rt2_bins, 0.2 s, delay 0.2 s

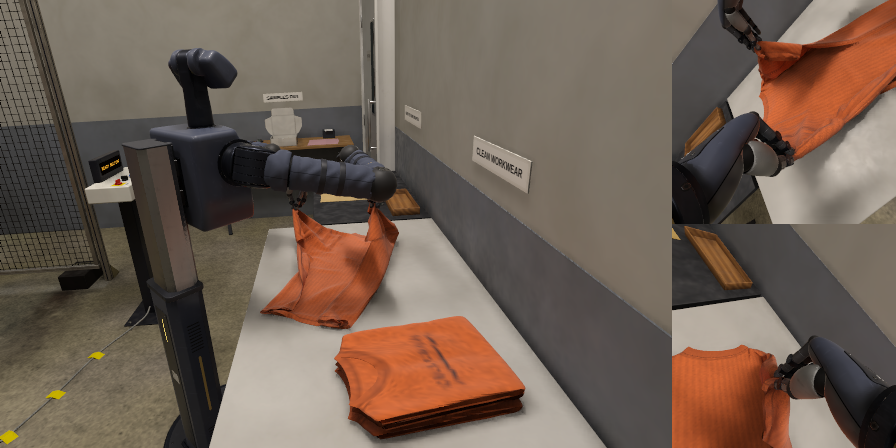R 587 -168 1013, 1 4 -100, 96 -27 -1, 0, tips 15 39 126, 22 52 126, 3 53 127, -12 47 122, -28 49 110. L 435 104 987, -9 11 -99, -62 78 14, 0, tips 14 -39 125, 22 -50 125, 5 -51 126, -13 -47 121, -28 -49 110. Base. Camera -505 -1146 1499, 63 69 -36, 72 -69 -5

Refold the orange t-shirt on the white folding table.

0 123 137 121 133 129 131 255 128 128 128 128 128 128 128 128 128 128 128 128 128 128 128 128 128 128 128 128 128 255 128 128 128 128 128 128 128 128 128 128 128 128 128 128 128 128 128 128
